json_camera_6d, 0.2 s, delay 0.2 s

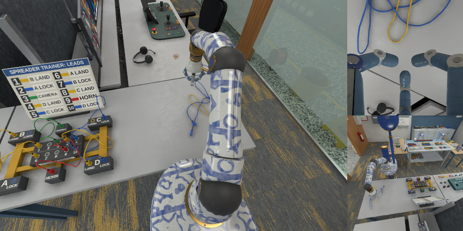R 107 -191 893, -1 58 81, -93 29 -22, 23, tips 0 -20 132, 17 10 133, -16 10 132. Base. Camera 1585, 0 -58 -81
{"arm": {"position": [0.107, -0.191, 0.893], "rotation": [0.362, 0.761, -0.539, -0.932, 0.288, -0.220], "gripper": 0.023, "thumb": [0.000, -0.020, 0.132], "index": [0.017, 0.010, 0.133], "middle": [-0.016, 0.010, 0.132]}, "base": [0.000, 0.000, 0.000]}

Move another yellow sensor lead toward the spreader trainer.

{"arm": {"position": [0.107, -0.181, 0.908], "rotation": [0.362, 0.761, -0.539, -0.932, 0.288, -0.220], "gripper": 0.023, "thumb": [0.000, -0.020, 0.133], "index": [0.017, 0.010, 0.133], "middle": [-0.017, 0.010, 0.132]}, "base": [0.000, 0.000, 0.000]}
